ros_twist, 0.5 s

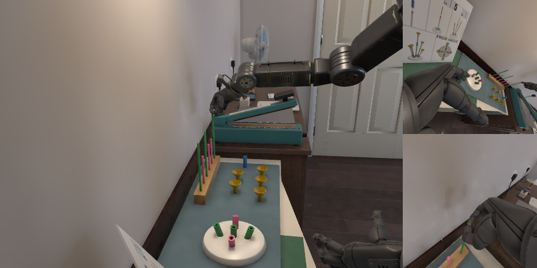R 491 -665 176, 50 4 -87, 8 -100 1, 0, tips 15 29 90, 16 45 92, 5 37 55, -8 33 50, -18 34 45. L 397 49 191, -22 -96 -15, -88 13 45, 81, tips 13 10 103, 18 -89 104, 3 -90 105, -11 -90 102, -24 -88 86. Base. Camera 678 455 533, -12 -93 -36, -99 15 -5

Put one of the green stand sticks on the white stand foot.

right_twist: {linear: {x: 0.000, y: 0.001, z: 0.018}, angular: {x: 0.00, y: 0.00, z: 0.00}}
right_gripper: {position: 0.000}
right_thumb: {thumb_x: 0.000, thumb_y: 0.000, thumb_z: 0.000}
right_index: {index_x: 0.000, index_y: 0.000, index_z: 0.000}
right_middle: {middle_x: 0.000, middle_y: 0.001, middle_z: -0.003}
right_ring: {ring_x: 0.000, ring_y: 0.001, ring_z: -0.002}
right_little: {little_x: 0.000, little_y: 0.001, little_z: -0.002}
left_twist: {linear: {x: 0.000, y: 0.000, z: 0.000}, angular: {x: 0.00, y: 0.00, z: 0.00}}
left_gripper: {position: 0.081}
left_thumb: {thumb_x: 0.000, thumb_y: 0.000, thumb_z: 0.000}
left_index: {index_x: 0.000, index_y: 0.000, index_z: 0.000}
left_middle: {middle_x: 0.000, middle_y: 0.000, middle_z: 0.000}
left_ring: {ring_x: 0.000, ring_y: 0.000, ring_z: 0.000}
left_little: {little_x: 0.000, little_y: 0.000, little_z: 0.000}
cmd_vel: {linear: {x: 0.000, y: 0.000}, angular: {z: 0.000}}
